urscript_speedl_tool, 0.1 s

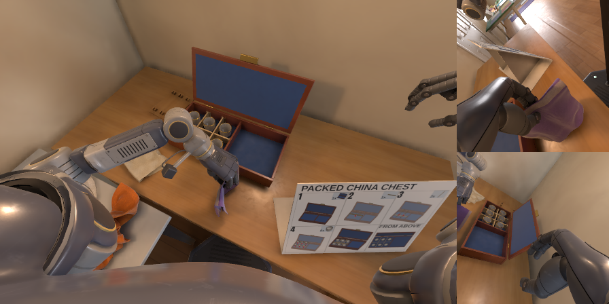R 417 278 266, -19 97 18, -69 -26 67, 42, tips 15 18 125, 24 75 125, 6 75 125, -10 40 66, -21 39 60. L -18 528 209, 1 100 0, -91 1 41, 0, tips 17 -43 123, 24 -57 125, 7 -56 125, -10 -43 56, -22 -42 51. Base. Head 9 59. Camera 1476, 0 86 52, 100 0 0

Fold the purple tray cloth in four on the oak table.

speedl(in_tool([0.000, 0.000, 0.000, 0.00, 0.00, 0.00]), a=5) # right
rq_move(144) # right
set_thumb([0.000, 0.000, 0.000]) # right
set_index([0.000, 0.000, 0.000]) # right
set_middle([0.000, 0.000, 0.000]) # right
set_ring([0.000, 0.000, 0.000]) # right
set_little([0.000, 0.000, 0.000]) # right
speedl(in_tool([0.001, 0.034, 0.034, 0.08, -0.03, 0.00]), a=5) # left
rq_move(255) # left
set_thumb([0.000, 0.000, 0.000]) # left
set_index([0.000, 0.000, 0.000]) # left
set_middle([0.000, 0.000, 0.000]) # left
set_ring([0.000, 0.000, 0.000]) # left
set_little([0.000, 0.000, 0.000]) # left
set_base([0.000, 0.000, 0.00])
set_head([0.00, 0.00])
